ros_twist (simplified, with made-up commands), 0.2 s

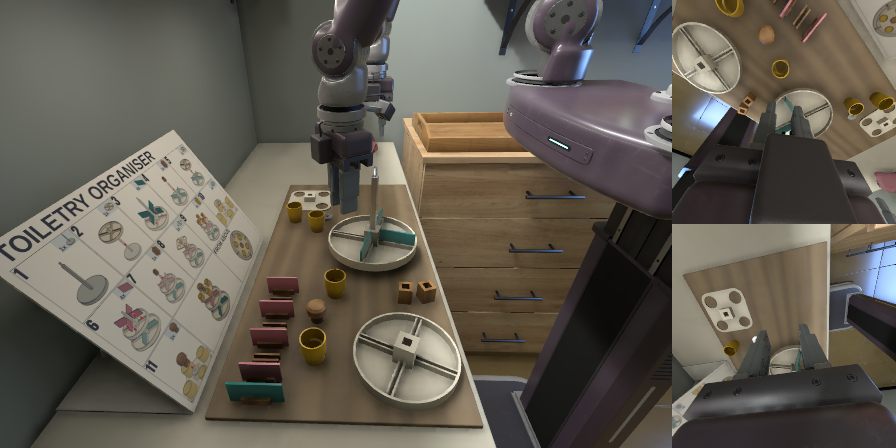R 389 -308 209, 0 0 -100, -100 0 0, 42. L 450 41 192, -1 -1 -100, 50 -87 0, 24. Base. Camera 437 529 449, 5 -85 -52, -100 -4 -2

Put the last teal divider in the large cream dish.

right_twist: {linear: {x: 0.000, y: 0.000, z: 0.000}, angular: {x: 0.00, y: 0.00, z: 0.00}}
right_gripper: {position: 0.042}
left_twist: {linear: {x: 0.090, y: 0.214, z: -0.080}, angular: {x: 0.00, y: 0.00, z: -0.51}}
left_gripper: {position: 0.024}
cmd_vel: {linear: {x: 0.000, y: 0.000}, angular: {z: 0.00}}
